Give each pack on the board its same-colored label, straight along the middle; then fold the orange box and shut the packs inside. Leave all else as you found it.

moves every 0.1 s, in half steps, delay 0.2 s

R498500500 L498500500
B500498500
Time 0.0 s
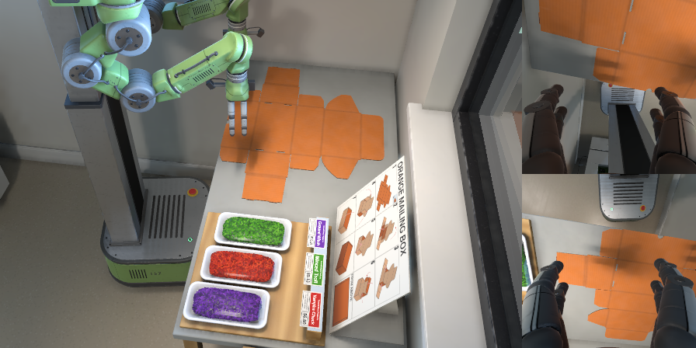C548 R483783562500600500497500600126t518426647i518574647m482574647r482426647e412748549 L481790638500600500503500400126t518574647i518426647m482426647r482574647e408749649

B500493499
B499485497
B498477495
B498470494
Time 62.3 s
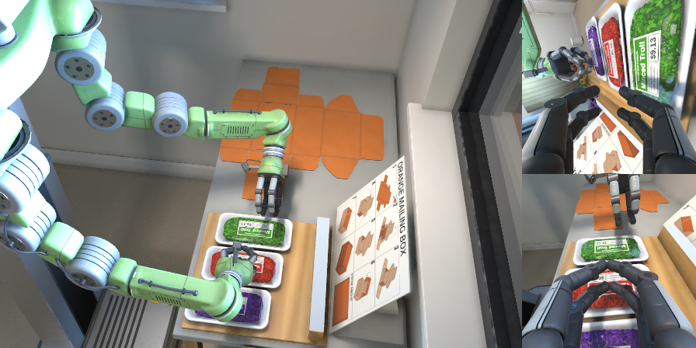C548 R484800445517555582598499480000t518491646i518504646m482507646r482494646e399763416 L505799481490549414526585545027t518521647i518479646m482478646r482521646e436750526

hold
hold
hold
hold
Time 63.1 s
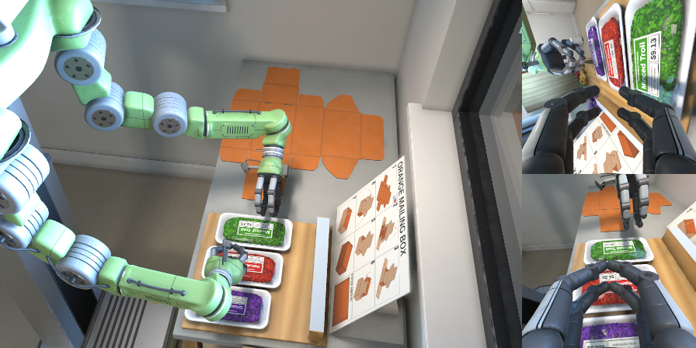C548 R481799445516555582598500481000t518491646i518505646m482507646r482494646e397763416 L504799481490549414526585545027t518521647i518479646m482478646r482521646e436750526

R513472471502508500500 L493488531515512485500t500503500i500497500m500497500r500504500
R531444441506514497500 L488474563529522469500t500509500i500491500m500492500r500509500
R541436420508518497500 L486468584537530462500t500514500i500486500m500487500r500514500
R542452416508518497500 L486470586539532464500t500516500i500483500m500483500r500517500
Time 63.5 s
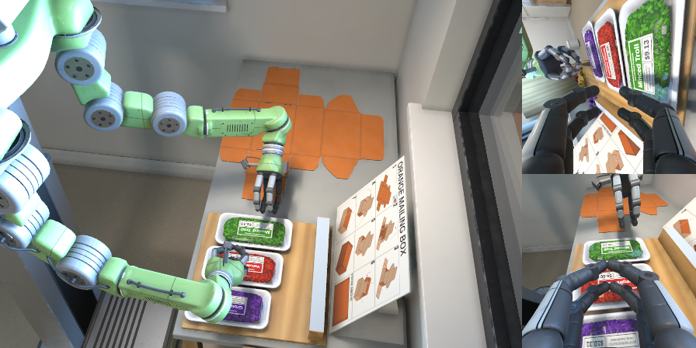C548 R484793439520553582597500476000t518491646i518505646m482507646r482494646e399761414 L504797487489558419538577551033t518525647i518476646m482475646r482524646e434749527

R548472409508520497500 L488472587539536466500t500517500i500482500m500482500r500518500
R548490411508520497500 L490476591539538468500t500517500i500482500m500481500r500519500
R531500443504514498500 L489482593540540472500t500513500i500487500
R510500479 L489484595540542474500i500492500
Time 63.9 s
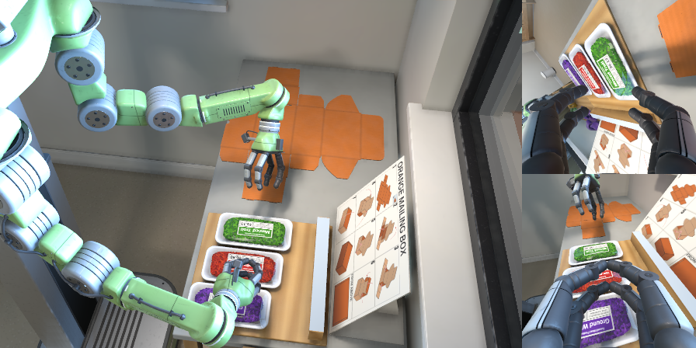C548 R494787421532548582593500464000t518491646i518505646m482507646r482494646e406758406 L502792505490580440567550555075t518546647i518455647m482455647r482545647e432746529

R498498500500502500500 L489486599540544478500e501480506
R496496502e502494500 L487488602540544480500e499476506
Ri500496499e502516500 L487492602541546484500m500499500e496478504
L489498601541546486500e492488505
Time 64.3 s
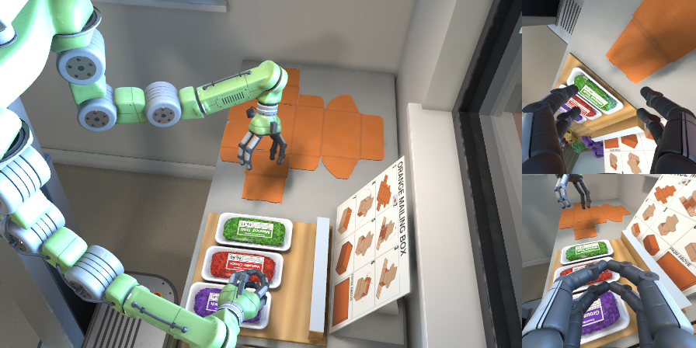C548 R496787418534547582592500461000t518491646i518505646m482507646r482494646e407756405 L500790526491594467588523542090t518553647i518447647m482448647r482552646e431742530

L491496601541546490500e496498504
R498498500 L493492593537544493500
L492496561526528498500
L494496525512512499500
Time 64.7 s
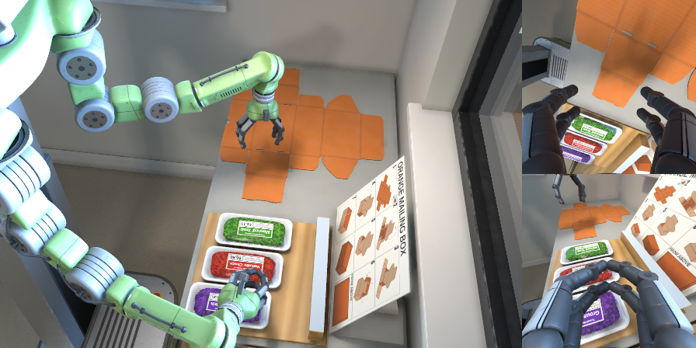C548 R496787418534547581592500461000t518491646i518504646m482507646r482494646e407759405 L499789547493600495598508516090t518553647i518447647m482447647r482552646e430742531

hold
L498500500
L498500500
hold
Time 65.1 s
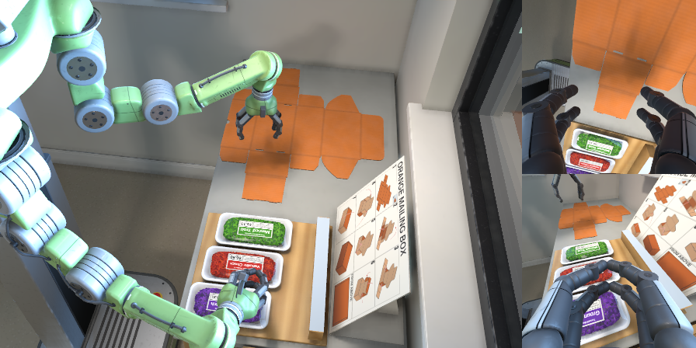C548 R496787418534547581592500461000t518491646i518504646m482507646r482494646e407759405 L498789550493600501599506511090t518553647i518447647m482447647r482552646e429743531

hold
R500498500 L498500500
hold
hold
L498500500
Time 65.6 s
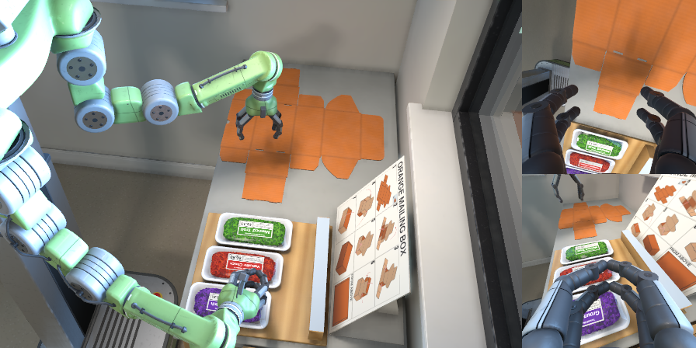C548 R496787418534547581592500461000t518491646i518504646m482507646r482494646e407759405 L499789550493600501599507511090t518553647i518447647m482447647r482552646e429743531

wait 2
B500502500
B501507500
B502515500
B503523500
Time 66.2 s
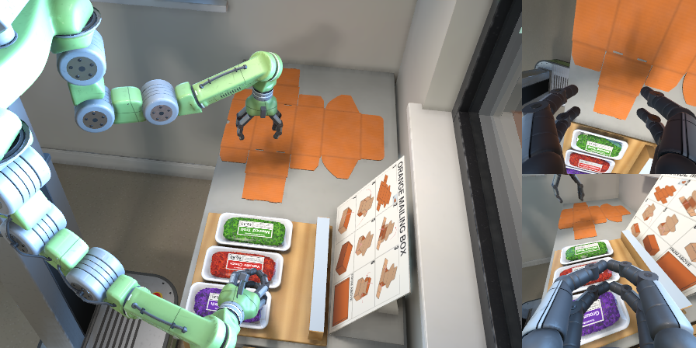C548 R496787419534547581592500461000t518491646i518504646m482507646r482494646e407759406 L499789551493600501599506511090t518553647i518447647m482447647r482552646e430743532

Ri500497498 B504532500
B505539500
B506546500
B507552500
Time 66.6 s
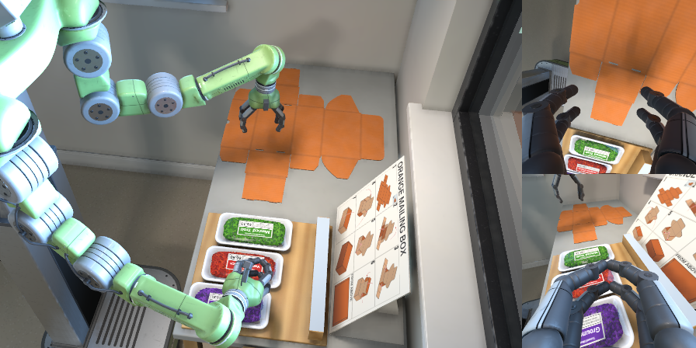C548 R499787431534547581592500461000t518491646i518504646m482507646r482494646e410759418 L502789562493600501599506511090t518553647i518447647m482447647r482552646e433743544

B508557500
B509561500
B509565500
B509567500
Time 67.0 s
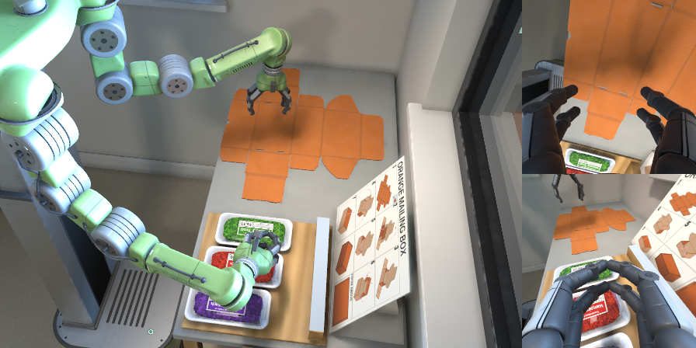C548 R506787453534547581592500461000t518491646i518505646m482507646r482494646e417759440 L508789584493600501599506511090t518553647i518447647m482447647r482552646e439743566

R498498504 B509568500
B510569500
B509568500
B509566500
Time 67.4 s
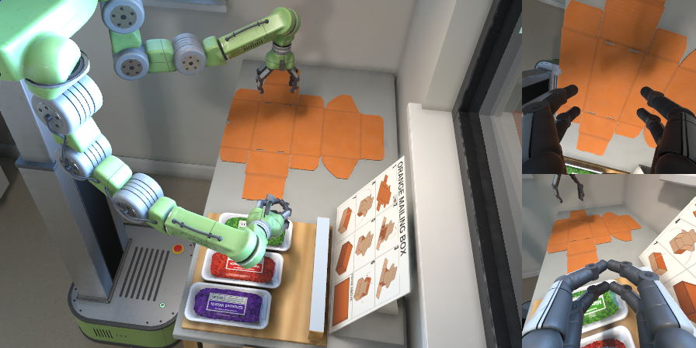C548 R513787480534547581592500461000t518491646i518505646m482507646r482494646e424759467 L516789612493600501599506511090t518553647i518447647m482447647r482552646e447743593

B509564500
B509561500
B507556500
B506550500
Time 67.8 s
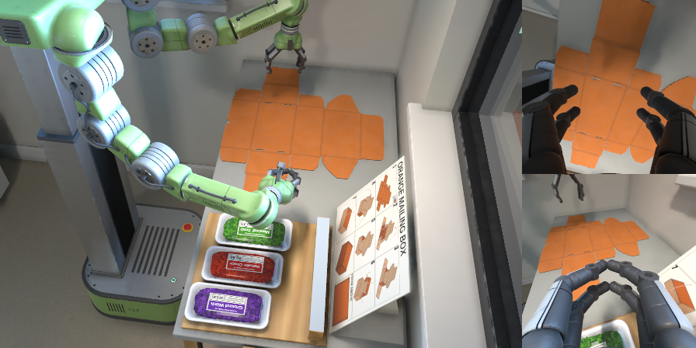C548 R521787506534547581592500461000t518491646i518505646m482507646r482494646e432759493 L524789638493600501599507511090t518553647i518447647m482447647r482552646e454743619

B506544500
B505537500
B504529500
Ri500496499 B503521500
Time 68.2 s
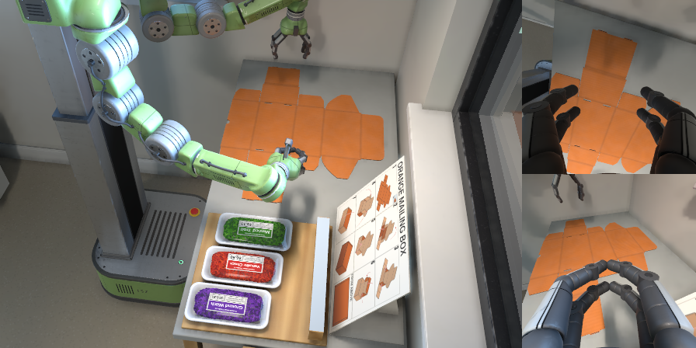C548 R526787525534547581592500461000t518491646i518505646m482507646r482494646e437759511 L529789656493600501599507511090t518553647i518447647m482447647r482552646e459743637

B502513500
hold
hold
hold
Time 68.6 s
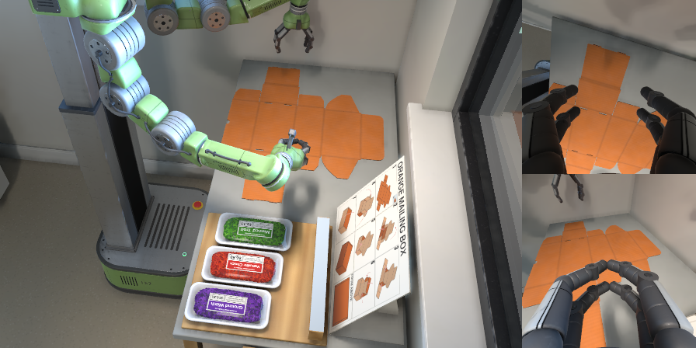C548 R528787530534547581592500461000t518491646i518504646m482507646r482494646e439759517 L531790662493600501599507511090t518553647i518447647m482447647r482552646e461743642

hold
hold
hold
R498500502 L498502502
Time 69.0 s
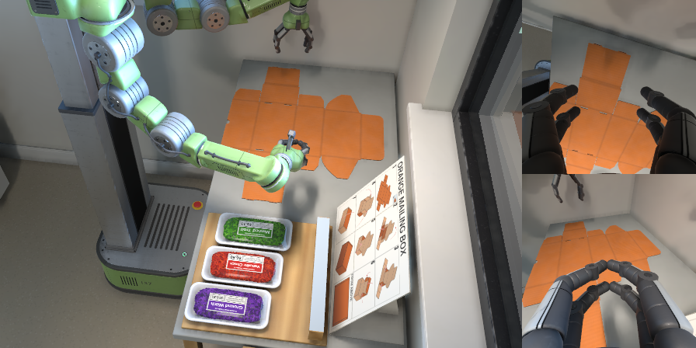C548 R527787530534547581592500461000t518491646i518504646m482507646r482494646e439759517 L530789661493600501599506511090t518553647i518447647m482447647r482552646e461743643

R498510500e502510500 L498510500e502510500
R498526498e502526500 L498524498e502526500
R498542498e502540500 L498540498e502542500
R498552500e502546500 L498550498e502550500
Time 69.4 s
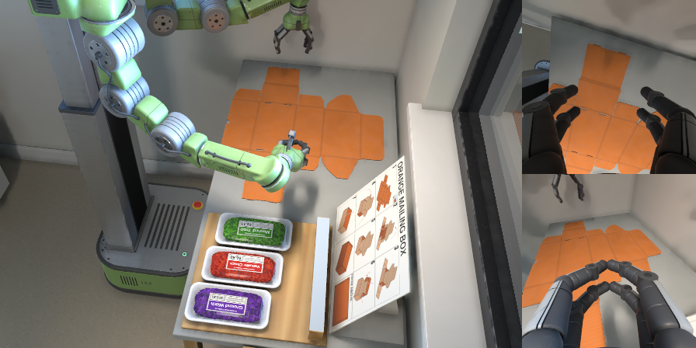C548 R528790530534547581592500461000t518491646i518504646m482507646r482494646e439762517 L530792662493600501599507511090t518553647i518447647m482447647r482552646e461745643

R498552500e502548500 L498554500e502552500
R498550500e502548500 L498550500e502550500
R498542500e502548500 L498542500e502546500
R498532500e502544500 L498530500e504538500
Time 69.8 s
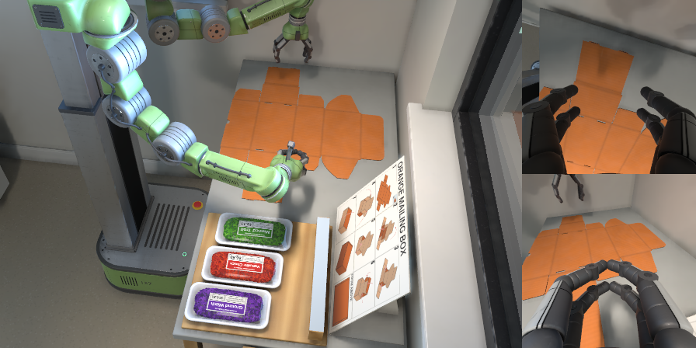C548 R528801530534547581592500461000t518491646i518504646m482507646r482494646e439771517 L530803662493600501599507511090t518553647i518447647m482447647r482552646e461756642

L498516500
hold
hold
hold
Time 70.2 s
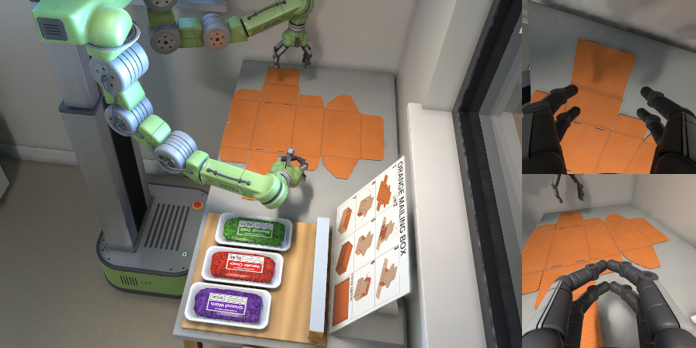C548 R528805530534547581592500461000t518491646i518504646m482507646r482494646e439777517 L530807662493600501599506511090t518553647i518447647m482447647r482552646e461761643

hold
R498526500i500497498 L498524500
R498552500 L498550500
R498566500 L498566498
R498560500 L498560498
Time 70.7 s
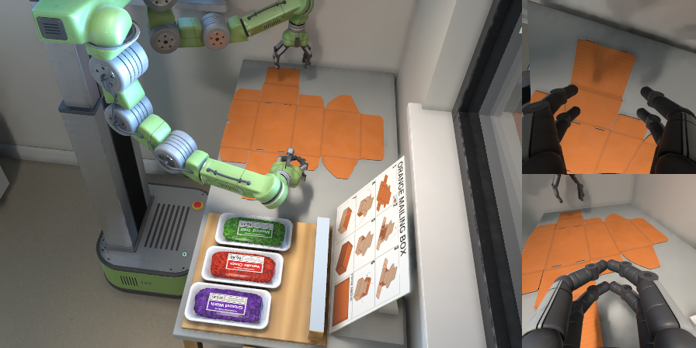C548 R527808530534547581592500461000t518491646i518504646m482507646r482494646e439778517 L530810662493600501599507511090t518553647i518447647m482447647r482552646e461764643

R496550500 L496550500
R496534500 L496536500
R494526501 L496526500
R494522501 L496520500
